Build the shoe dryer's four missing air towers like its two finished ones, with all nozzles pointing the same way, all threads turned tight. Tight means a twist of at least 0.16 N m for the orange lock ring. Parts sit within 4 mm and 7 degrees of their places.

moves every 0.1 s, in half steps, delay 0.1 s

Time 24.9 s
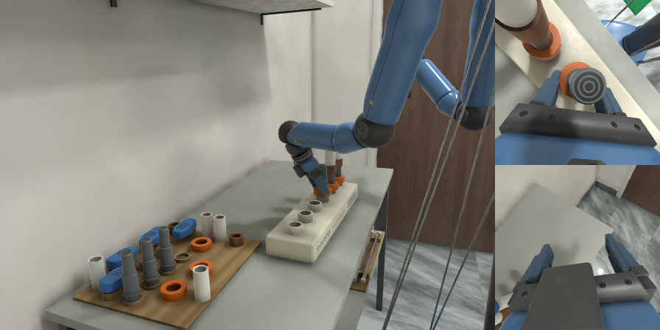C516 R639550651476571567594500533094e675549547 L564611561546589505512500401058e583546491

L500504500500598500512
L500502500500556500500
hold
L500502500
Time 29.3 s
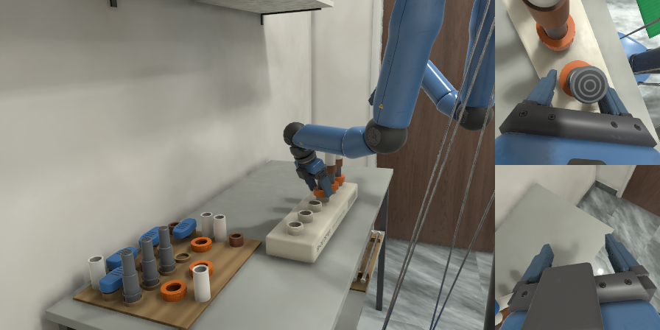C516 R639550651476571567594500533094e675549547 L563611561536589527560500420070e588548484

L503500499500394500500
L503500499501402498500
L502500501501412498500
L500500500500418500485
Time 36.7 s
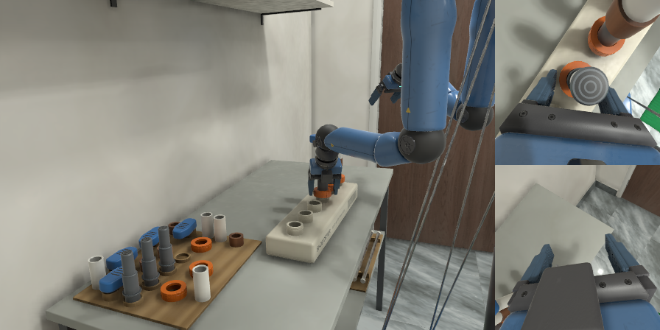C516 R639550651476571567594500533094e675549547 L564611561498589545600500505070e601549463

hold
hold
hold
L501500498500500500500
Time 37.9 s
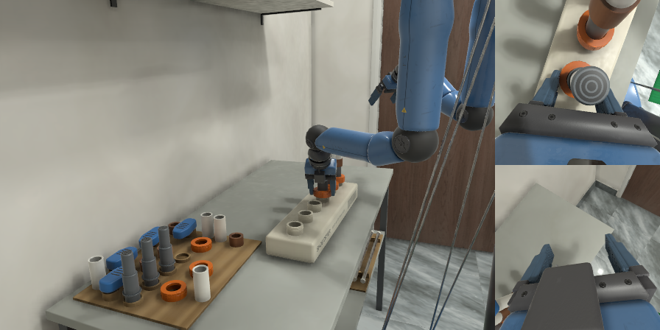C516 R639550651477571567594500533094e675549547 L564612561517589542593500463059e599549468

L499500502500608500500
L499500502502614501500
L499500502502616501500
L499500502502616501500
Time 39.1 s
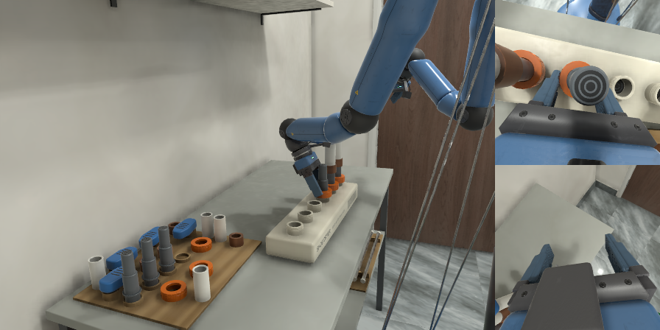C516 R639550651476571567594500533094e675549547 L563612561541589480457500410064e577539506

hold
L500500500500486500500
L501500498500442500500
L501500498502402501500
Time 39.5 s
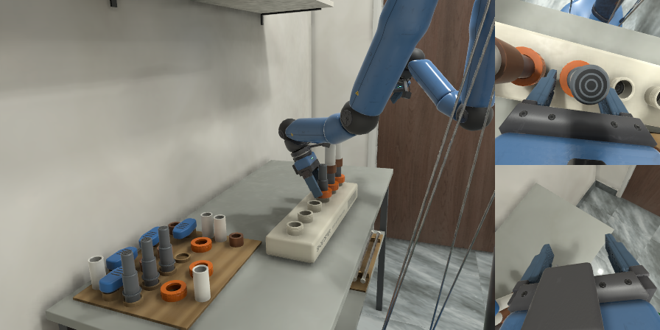C516 R639550651476571567594500533094e675549547 L563612562542589482461500408070e577540505

L500500496500386500500
L500498496500384500500
L504500497500384500500
L504500497501386498500
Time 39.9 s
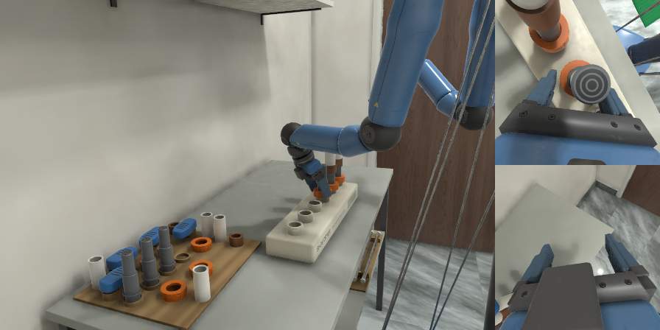C516 R639550651476571567594500533094e675549547 L563612561539589522549500413070e585547487

L503500499501392498500
L503500499500398500500
L503500499500406500500
L502500501500414500500
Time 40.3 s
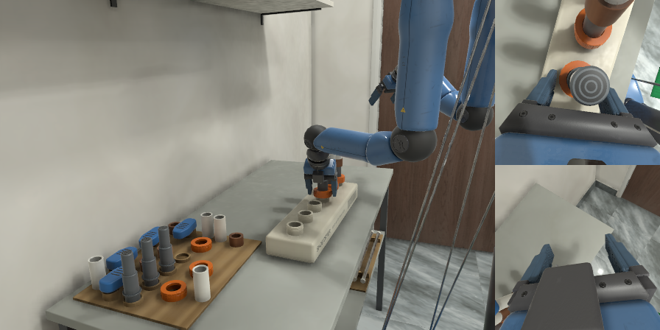C516 R639550651476571567594500533094e675549547 L564612560511589544597500475070e598549469

L502500501500424500484
L500500500501454498500
L500500500501484498500
hold
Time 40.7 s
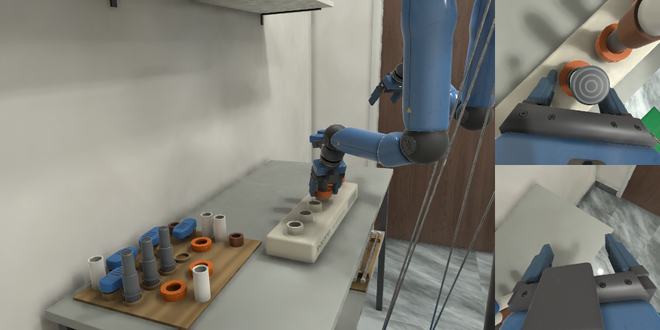C516 R639550651476571567594500533094e675549547 L564612561492589545598500518069e601549462

hold
hold
L500500500500506500500
L500500500500534500500
L498500499500564500500
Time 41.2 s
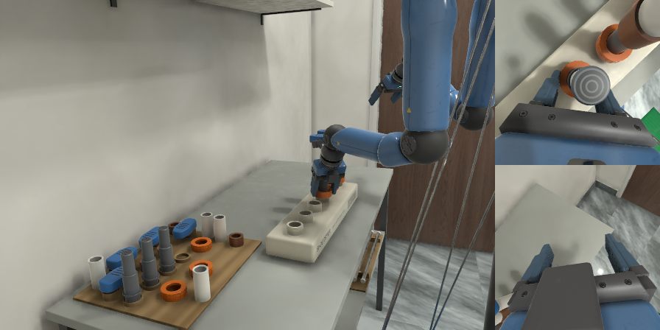C516 R639550651476571567594500533094e675549547 L564612561492589545598500518058e601549462

L498502499499580502500
L497502501499590502500
L497502501500598500500
L499502502500604500500
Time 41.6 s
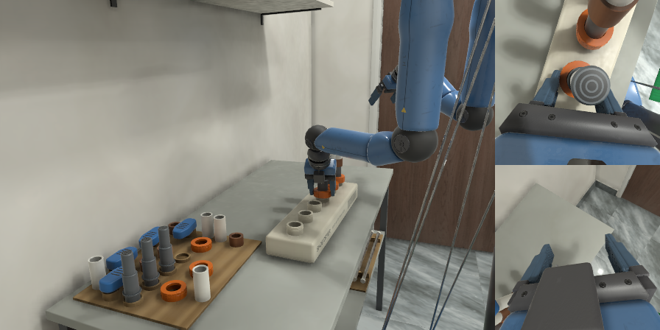C516 R639550651476571567594500533094e675549547 L564612561514589543595500470058e597549470

L499502502501612503500
L499502502501616503500
L499502502502616501500
L501502503502616501500
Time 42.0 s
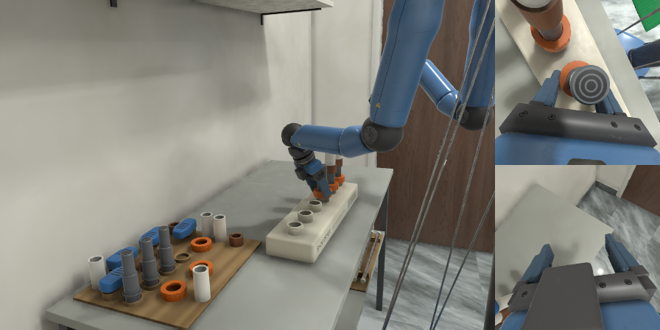C516 R639550651477571567594500533094e675549547 L563612561543589515533500406058e584546488

L501502503502612501512
L499500502502576501500
L499500502502530501500
hold
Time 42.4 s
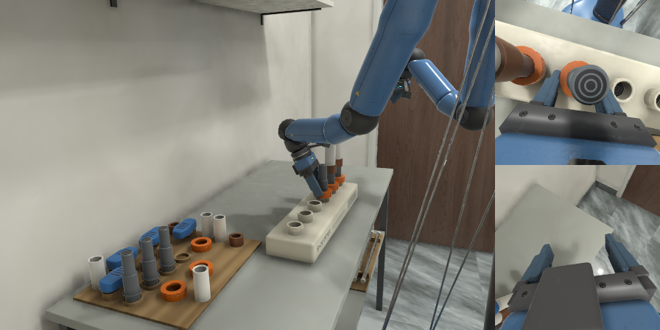C516 R639550651477571567594500533094e675549547 L563612561542589481459500409058e577540505

hold
hold
L500500500500500500500
hold
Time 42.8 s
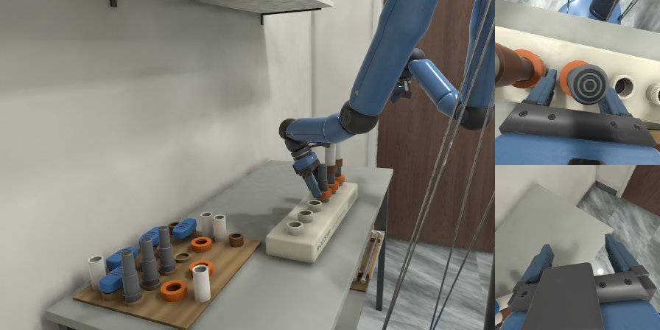C516 R639550651476571567594500533094e675549547 L563612561541589481457501410070e577540506

hold
hold
hold
L501500498500450500500
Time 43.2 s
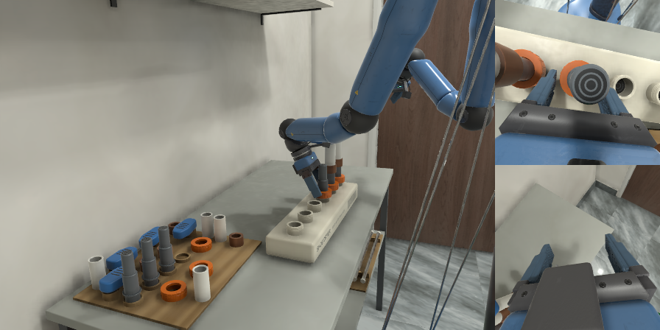C516 R639550651476571567594500533094e675549547 L563612562541589480456500410070e577539506

L499500497500402500500
L501500494500384500500
L503500495500384500500
L504500497500384500500
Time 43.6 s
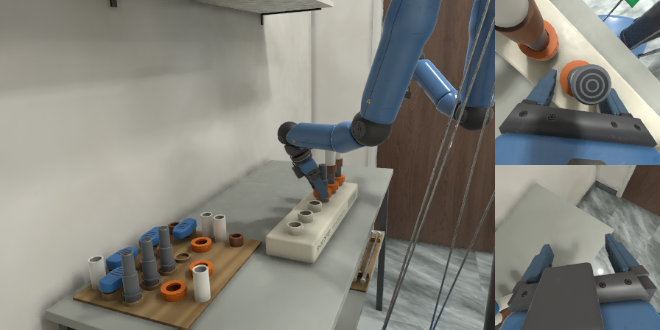C516 R638550651476571567594500533094e675549547 L563612561544589511525500403070e582545493

L503500499500384500500
L503500499500390500500
L503500499500396500500
L500500500501404498500
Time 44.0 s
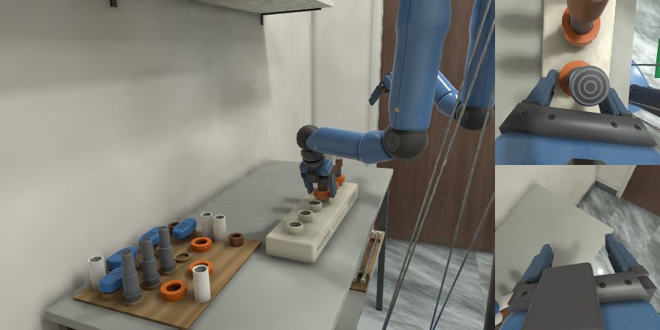C516 R639550651476571567594500533094e675549547 L564612561520589540589500455070e595549474

L500500500501414498500
L503500499500422500484
L503500499500448500500
L500500500503478499500
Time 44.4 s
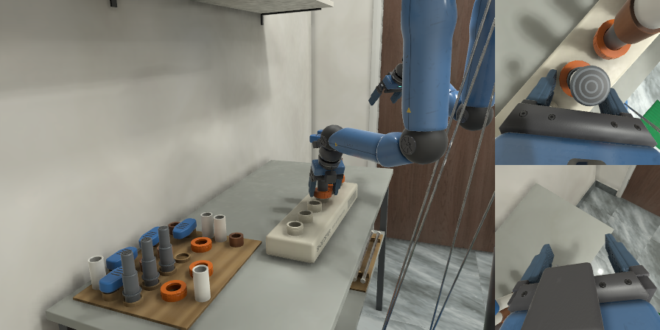C516 R639550651476571567594500533094e675549547 L564612561493589545599500515070e601549463

hold
L500500500500502500500
L500500500498528499500
L498502499498560499500
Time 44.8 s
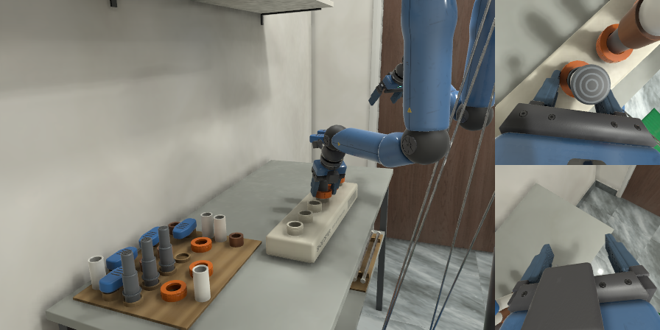C516 R639550651476571567594500533094e675549547 L564612561492589545599500516058e601549462

L498502499500578500500
L497502501500588500500
L499502502500596500500
L499502502500604500500
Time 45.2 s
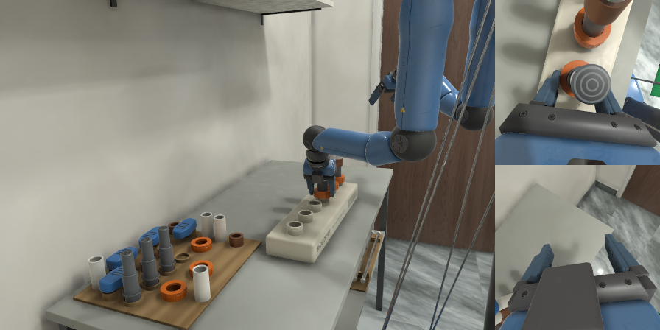C516 R639550651476571567594500533094e675549547 L563612560516589543594500465058e598549470

L498502504500612500500
L501502503500616500500
L501502503502616501500
L501502503502616501500
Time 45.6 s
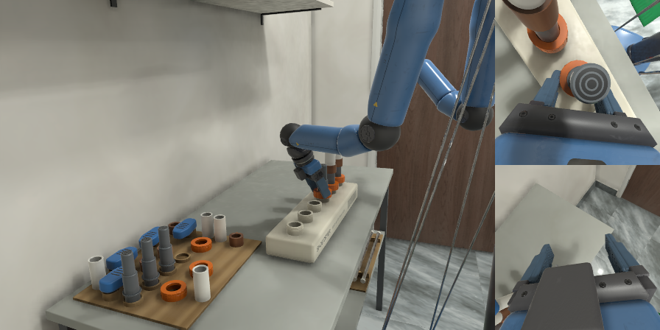C516 R639550651477571567594500533094e675549547 L563612561544589512527500404058e585547487

L501502503499616502512
L502500501499586502500
L502500501500538500500
hold
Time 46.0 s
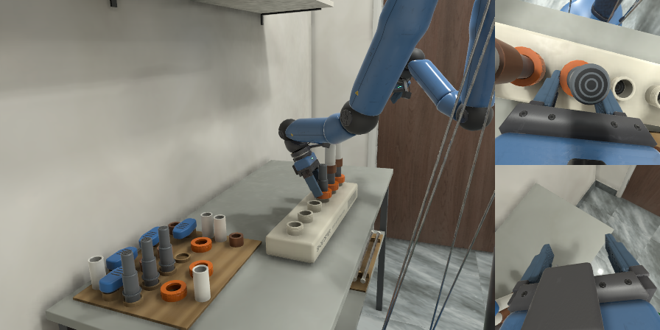C516 R639550651477571567594500533094e675549547 L563612562541589480457500410058e577540505

hold
hold
hold
hold
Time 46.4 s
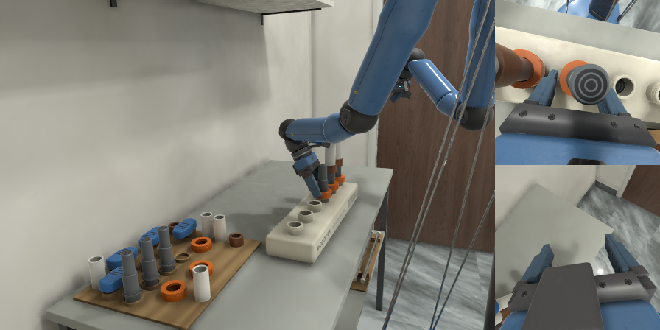C516 R639550651477571567594500533094e675549547 L563612561541589480456500410067e577539506

hold
L500500500502468501500
L499500497502422501500
L500500496500392500500
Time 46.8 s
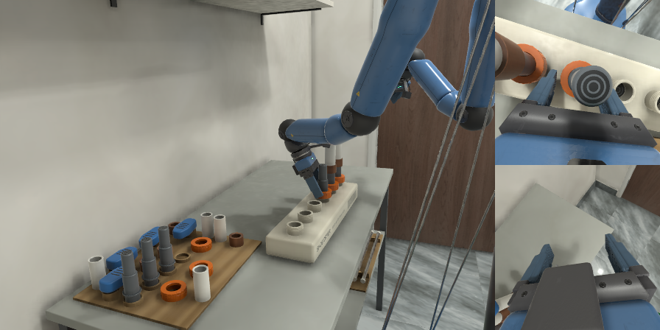C516 R639550651476571567594500533094e675549547 L563612562542589484465500406070e578540504

L500500496500384500500
L502500496501384498500
L504500497501384498500
L503500499500388500500
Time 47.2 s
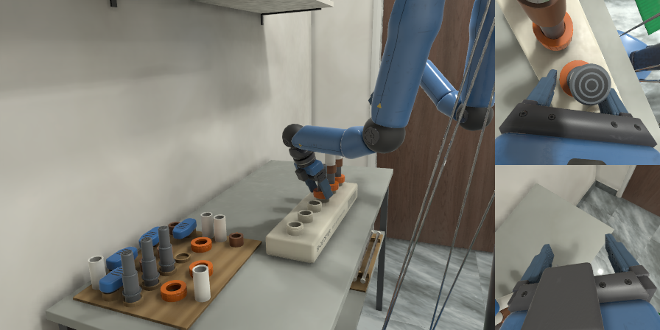C516 R639550651476571567594500533094e675549547 L563612561537589526556500417070e587548485

L503500499500394500500
L503500499500400500500
L503500499500410500500
L500500500501418498500
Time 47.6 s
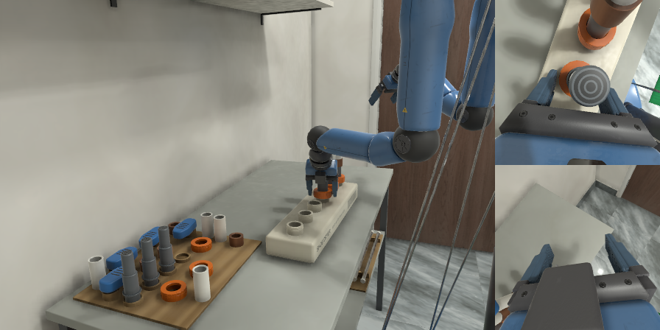C516 R639550651476571567594500533094e675549547 L564612561508589545598500482070e599549468

L500500500501434498485
L500500500500466500500
L500500500
hold
